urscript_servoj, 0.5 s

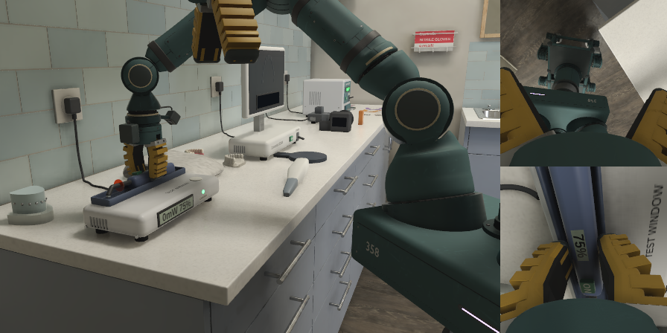R joints 39 28 17 96 -33 53 -50, 508 -444 85, 0 0 -100, -71 71 0, 24. L joints -40 25 -3 91 -15 76 42, 463 -40 305, 0 0 -100, 0 -100 0, 87. Torso joints 124. Camera 603 415 308, -34 -91 -25, -94 35 -1
servoj([0.6783, 0.4856, 0.2905, 1.6727, -0.5777, 0.9324, -0.8787]) # right
rq_move(185) # right
servoj([-0.6924, 0.4396, -0.0572, 1.5916, -0.2622, 1.3326, 0.7287]) # left
rq_move(1) # left
set_torso([0.124])

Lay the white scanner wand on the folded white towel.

rq_move(148) # right
